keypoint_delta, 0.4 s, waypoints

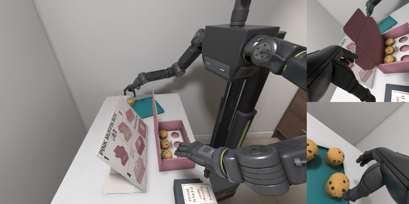R -216 558 997, -16 98 9, -95 -18 25, 70, tips 13 -2 105, 20 81 105, 6 81 105, -8 34 55, -18 33 50. L 109 396 268, -17 97 20, 62 26 -74, 81, tips 13 10 103, 18 -89 104, 3 -90 105, -11 -90 102, -24 -88 86. Base. Camera 661, -2 54 84, 100 4 0

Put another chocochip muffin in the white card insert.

R499563498506499502497499502t500500500m500500500r500500500l500500500 L500500500t500500500r501500500l500500500 B500500500
